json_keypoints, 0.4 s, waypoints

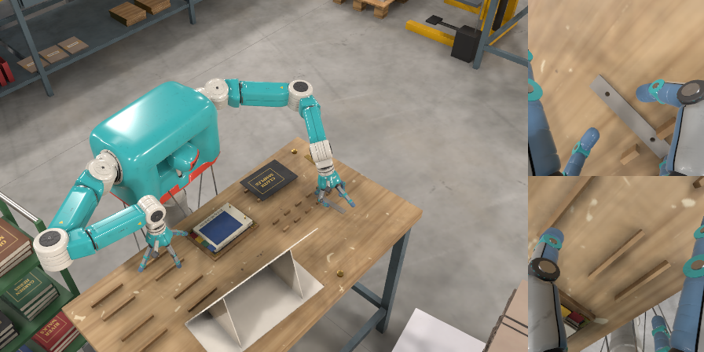R 299 -274 93, 2 0 -100, -100 4 -2, 126, tips 0 -73 123, 95 0 110, 0 72 124, -96 0 109. L 579 301 34, 35 -4 -94, -13 -99 -1, 56, tips 0 35 115, 96 0 109, 0 -35 115, -91 0 113. Base. Camera 1271 -842 1494, -47 53 -71, 77 64 -4
{"right": {"points": [296.9, -273.6, 212.5, 371.8, -277.2, 93.7, 225.9, -270.6, 91.3], "thumb": [0.0, -72.5, 123.4], "index": [95.2, 0.0, 109.6], "middle": [0.0, 72.3, 123.6], "ring": [-96.0, 0.0, 108.6]}, "left": {"points": [537.6, 306.3, 146.6, 574.2, 263.9, 33.9, 584.4, 339.0, 34.5], "thumb": [0.0, 34.5, 115.3], "index": [95.9, 0.0, 108.7], "middle": [0.0, -34.6, 114.9], "ring": [-91.4, 0.0, 112.7]}, "base": [0.0, 0.0, 0.000]}

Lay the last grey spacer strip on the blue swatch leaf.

{"right": {"thumb": [0.0, -72.3, 123.4], "index": [96.4, 0.0, 108.1], "middle": [0.0, 71.6, 123.7], "ring": [-95.4, 0.0, 109.2]}, "left": {"points": [600.7, 292.3, 145.6, 636.8, 249.5, 32.9, 647.7, 324.8, 33.4], "thumb": [0.0, 34.6, 115.3], "index": [96.0, 0.0, 109.5], "middle": [0.0, -35.1, 114.8], "ring": [-95.8, 0.0, 108.4]}}
